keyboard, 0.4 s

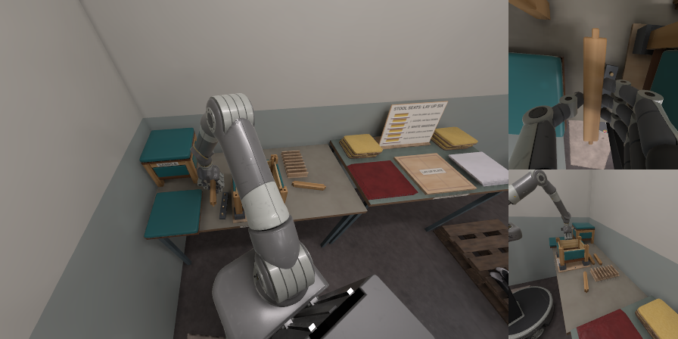R -233 821 586, 0 100 1, 99 0 14, 26, tips 0 -27 175, 30 22 178, 0 22 177, -30 23 177. Base. Head -31 49. Camera 969, 0 75 66, 100 0 0

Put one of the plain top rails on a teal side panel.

> d54 r88 w5 e1 x15
